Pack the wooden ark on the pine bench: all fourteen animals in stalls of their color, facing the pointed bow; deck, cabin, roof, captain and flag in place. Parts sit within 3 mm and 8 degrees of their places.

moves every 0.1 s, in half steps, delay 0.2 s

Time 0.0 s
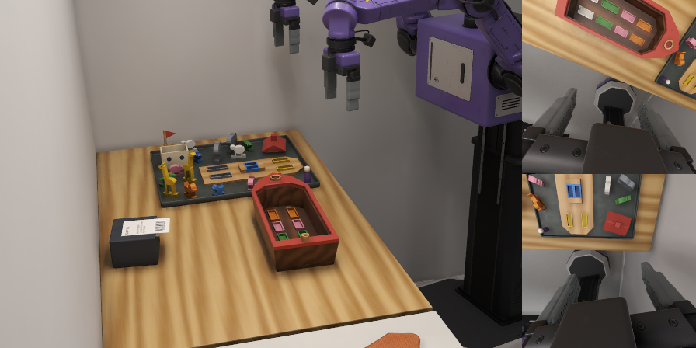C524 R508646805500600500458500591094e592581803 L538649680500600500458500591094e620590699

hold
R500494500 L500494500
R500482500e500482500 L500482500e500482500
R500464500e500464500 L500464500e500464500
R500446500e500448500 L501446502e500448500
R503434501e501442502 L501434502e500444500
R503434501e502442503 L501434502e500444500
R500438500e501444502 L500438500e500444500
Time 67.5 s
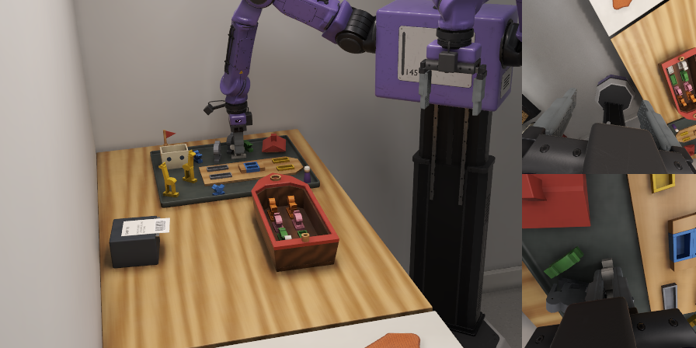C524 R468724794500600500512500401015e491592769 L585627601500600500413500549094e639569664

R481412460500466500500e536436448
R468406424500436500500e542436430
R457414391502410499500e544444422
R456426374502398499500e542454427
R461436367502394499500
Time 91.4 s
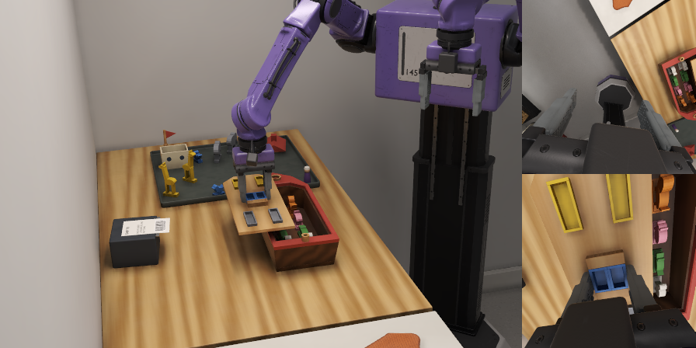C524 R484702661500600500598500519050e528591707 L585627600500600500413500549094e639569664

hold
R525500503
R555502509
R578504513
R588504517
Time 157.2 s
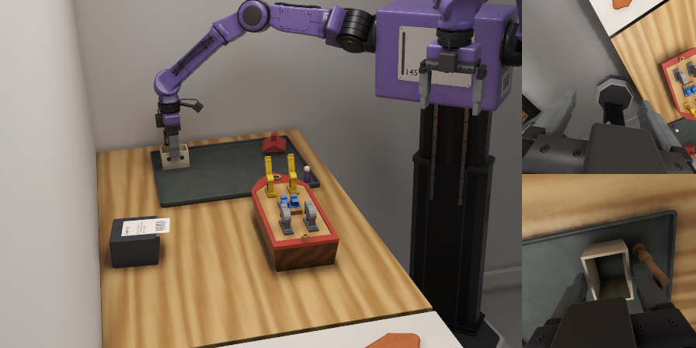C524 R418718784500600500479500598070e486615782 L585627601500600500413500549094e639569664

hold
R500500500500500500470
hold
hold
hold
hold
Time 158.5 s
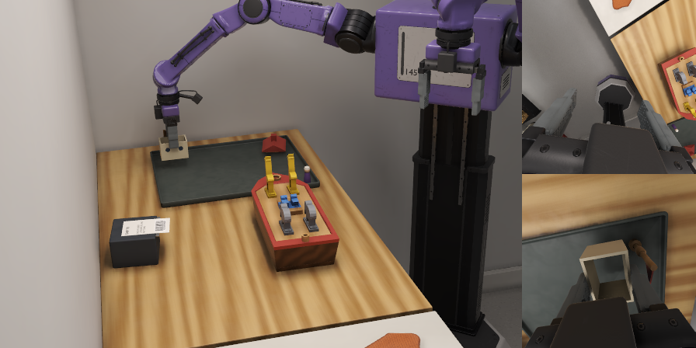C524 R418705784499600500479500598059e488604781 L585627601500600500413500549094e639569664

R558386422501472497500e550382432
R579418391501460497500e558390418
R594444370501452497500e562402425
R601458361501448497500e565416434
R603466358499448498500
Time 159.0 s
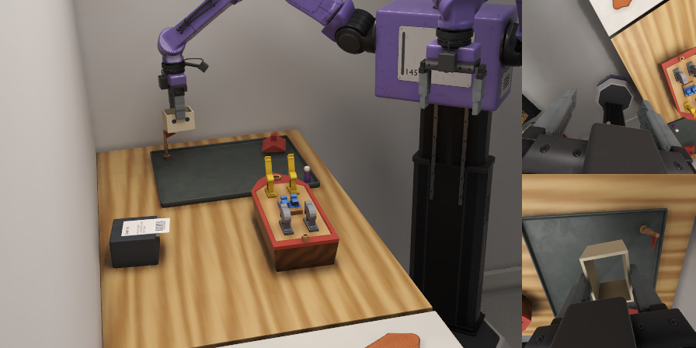C524 R429682769499600501460499592059e499580768 L585627601500600500413500549094e639569664

R605470357499448498500
R605470357499446498500
R605470357501446497500
R605470357501446497500
R604470355499446498500
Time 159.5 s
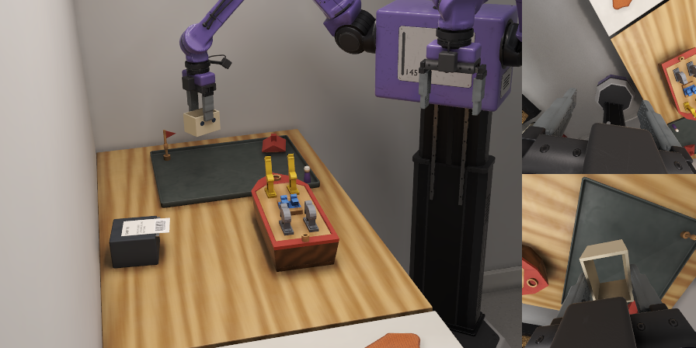C524 R450676741499600500430499571059e512567758 L585627601500600500413500549094e639569664

R604470355499446498500
R605470357499446498500
R605472357499446498500
R605474357499446498500
R605482354499446498500
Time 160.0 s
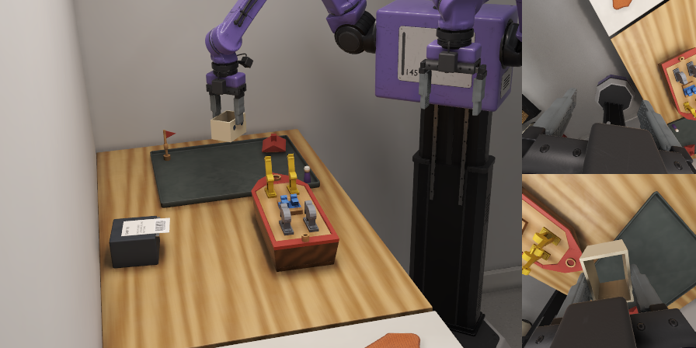C524 R470669712499600500408499540059e524561750 L585627601500600500413500549094e639569664

R605492354501446497500
R605504354501448497500
R602518360499448498500
R592556374499454498500
R578594394499460498500
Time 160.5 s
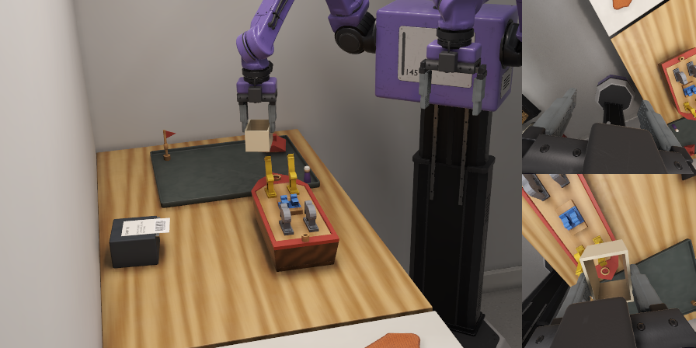C524 R489667686500600501400499508059e529562741 L585627601500600500413500549094e639569664

R561618416499468498500
R548616436497476499500
R532584460497484499500
hold
hold
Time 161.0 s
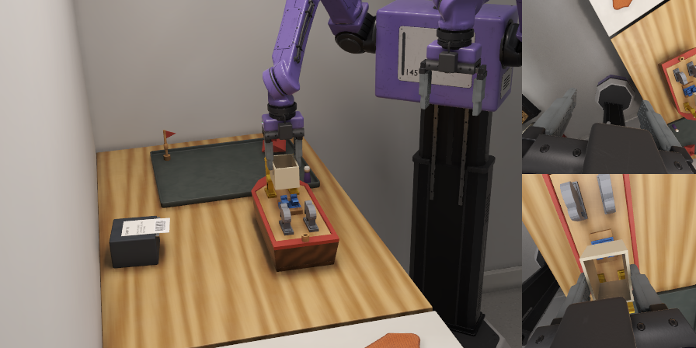C524 R503687666500600501401500483059e528574721 L585627600500600500413500549094e639569664

hold
hold
hold
hold
R501520497
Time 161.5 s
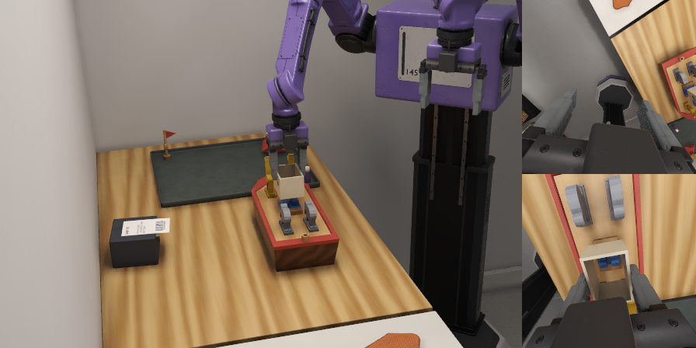C524 R504689665500600500402500481059e527575720 L585627601500600500413500549094e639569664

R502538496
R502548496
R501544497
R499532498
R500524500
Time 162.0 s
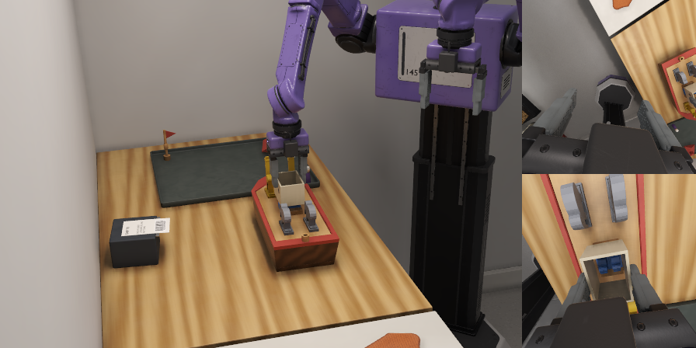C524 R504695665500600500402500481059e527578718 L585627601500600500413500549094e639569664

R501516502
R501516502
R501520502
R501524502
R501524502
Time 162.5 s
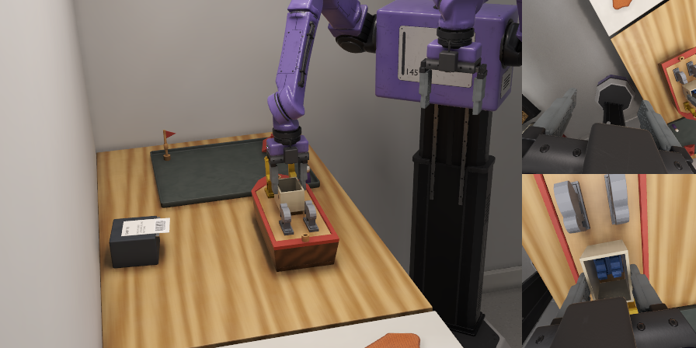C524 R504698665500600500402500481059e526581716 L585627601500600500413500549094e639569664

hold
hold
hold
hold
hold
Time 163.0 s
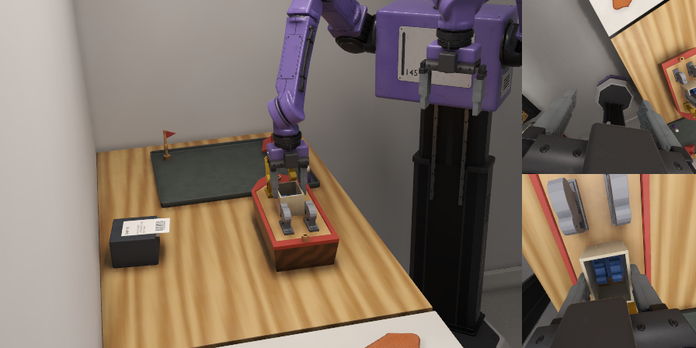C524 R504701665500600500402500481059e525582715 L585627601500600500413500549094e639569664

R500502500502502499512
hold
hold
R500500500500500500500
R501482502
R501450502
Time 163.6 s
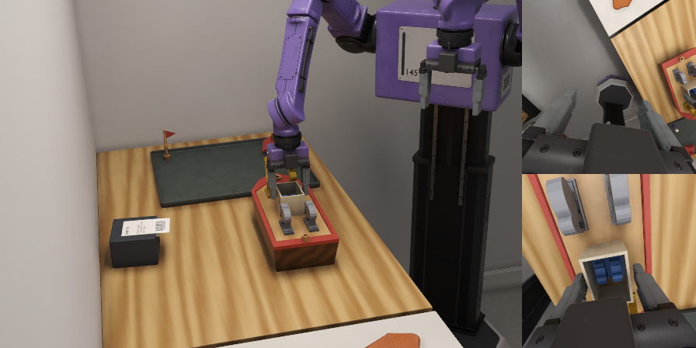C524 R504702665500600500402500482071e525582714 L585627601500600500413500549094e639569664

R488412514
R466384540
R443384575500500500460
R426402606
R420434631
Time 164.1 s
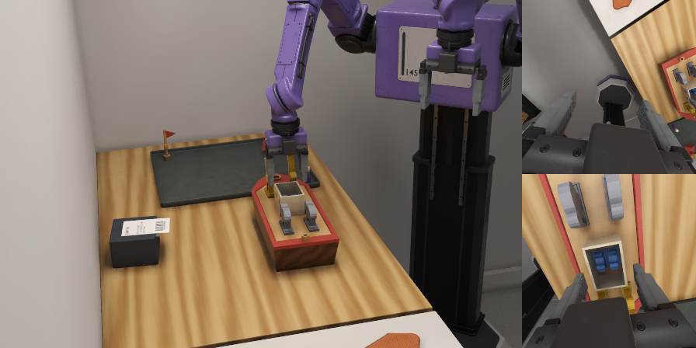C524 R502688668500600500402500482071e526572725 L585627600500600500413500549094e639569664

R419466648
R426492660
R433512667
R444528670
R454546671
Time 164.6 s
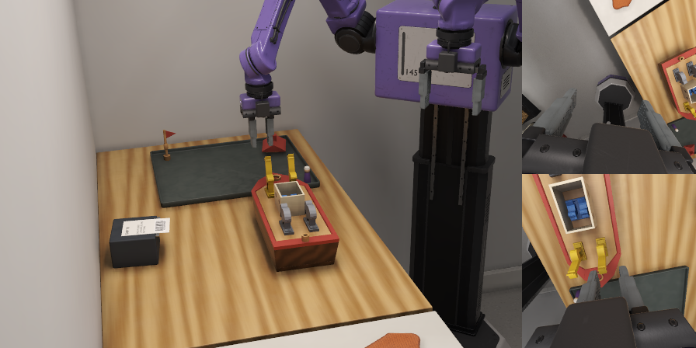C524 R485677695500600499402500482031e520564747 L585627601500600500413500549094e639569664

R465556669
R475564670e477508563
R485564671e486508542
R493566673e485508530
R505564673e484512524
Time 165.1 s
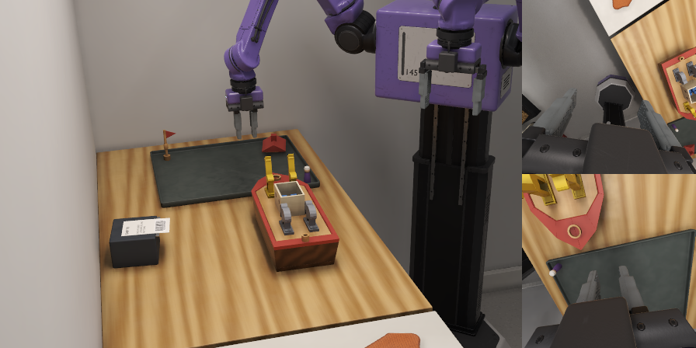C524 R477687729501600499402500482031e515565763 L585627601500600500413500549094e639569664

R514562672e479516531
R525564672e476524545
R537568667503502501500e471532564
R543576652e466542570
R546582629e460552564
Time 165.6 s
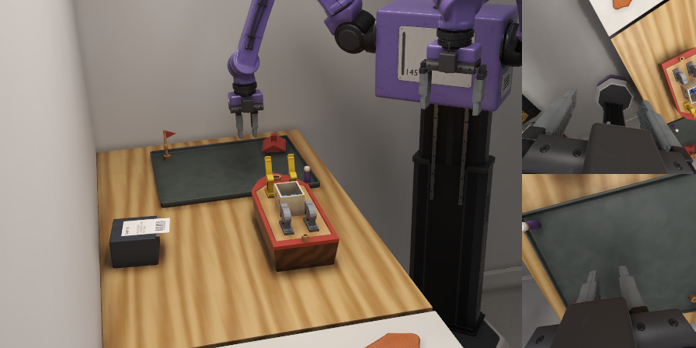C524 R478700763500600499402500482031e511569772 L585627601500600500413500549094e639569664

R540570593e462548545
R524546555e474532523
hold
hold
hold
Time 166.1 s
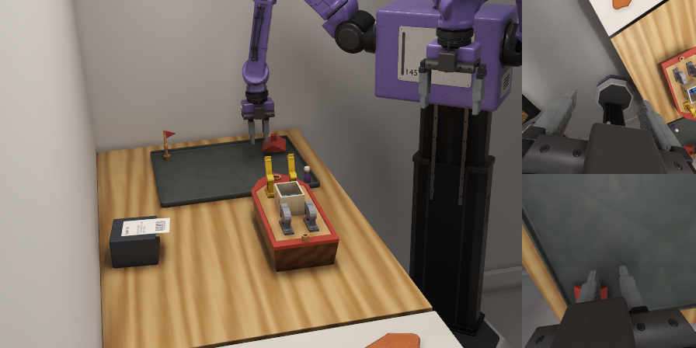C524 R485713784501600499402500483031e504577781 L585627601500600500413500549094e639569664

hold
R501500502 B500500499
B500500489
B500500472
R501500502 L498500501 B500500453
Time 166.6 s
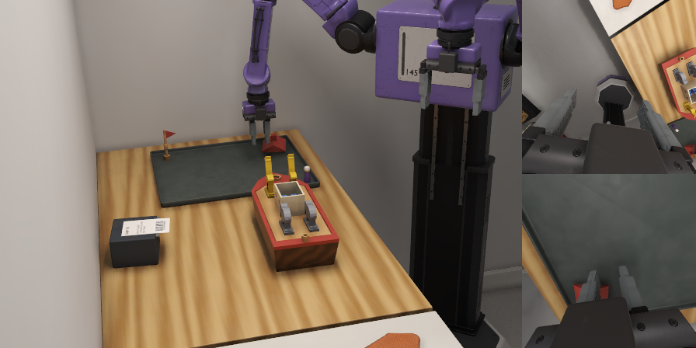C524 R485713785500600500402500483031e504577782 L585627601500600500413500549094e639569664

R500500504 L495498503 B500500443
B500500442
B500500451
B500500468
L505502497
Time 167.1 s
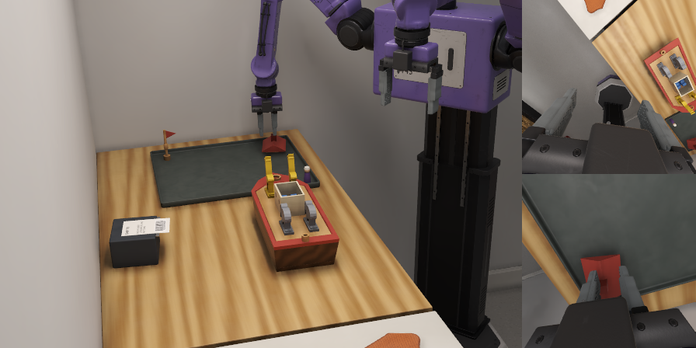C524 R493714807500600500400500500031e512577802 L559627609500600500422500563094e623569662

R501498495 L507502493
hold
R499500498
hold
hold
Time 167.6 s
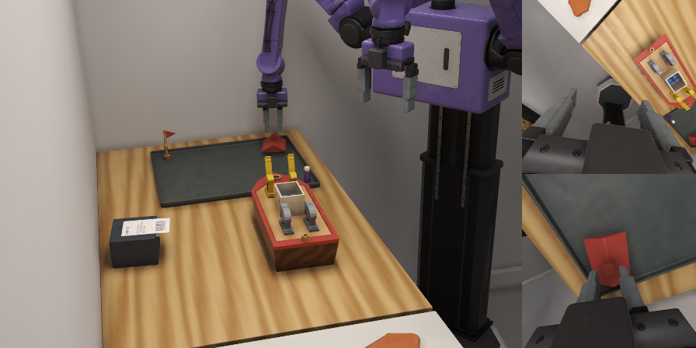C524 R496713811500600500400500503031e513577804 L555627610500600500425500566094e621569662

hold
hold
R502516499
R502532499
R502544499
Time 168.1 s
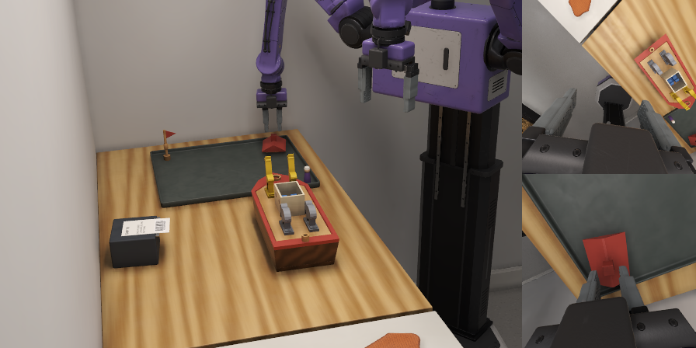C524 R495713811500600500400500503031e513577804 L555627611500600500425500566094e621569662

R500540500
R502530499
R502518499
R502508499
hold
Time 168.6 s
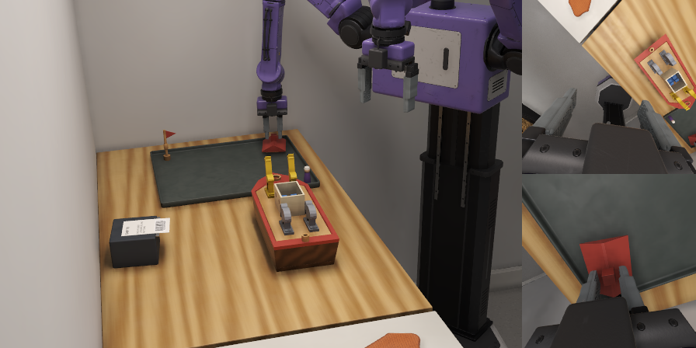C524 R496721811501600500400501503031e508583806 L555627611500600500425500566094e621569662

hold
R500500500500500500469
hold
hold
hold
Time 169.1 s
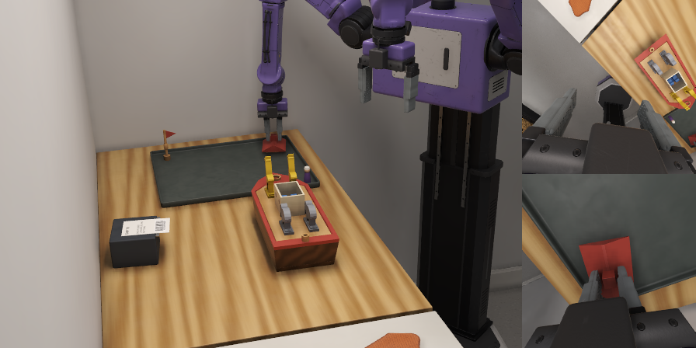C524 R496722811500600500400500503017e508584806 L555627611500600500425500566094e621569662

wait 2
R499470498
R493440493
R472414466
R448406433500498500500
R431412399500496500500
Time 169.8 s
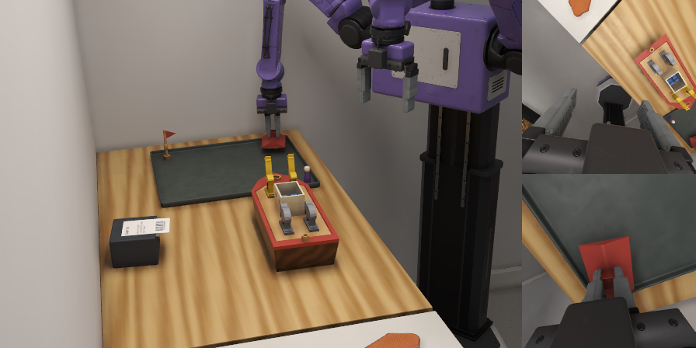C524 R495716811500600500400500503017e510580805 L555627611500600500425500566094e621569662

R425420377500494500500
R428430363498492501500
R435436355498492501500
R448440349
R459442345497494499500e521482408
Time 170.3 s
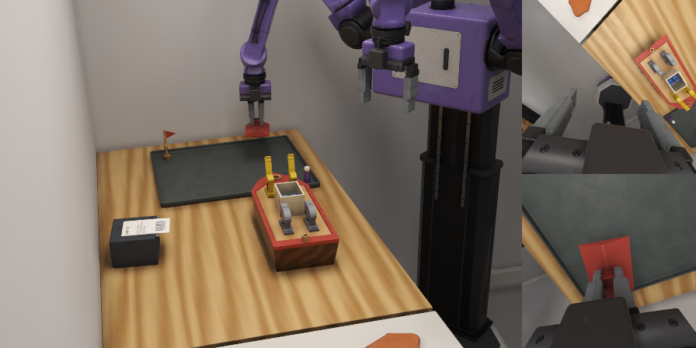C524 R480698786500600501400500500017e517567784 L555627611500600500425500566094e621569662

R468444339497494499500e526484412
R475444337497492499500
R484444336
R493444338498494501500
R503444339498494501500
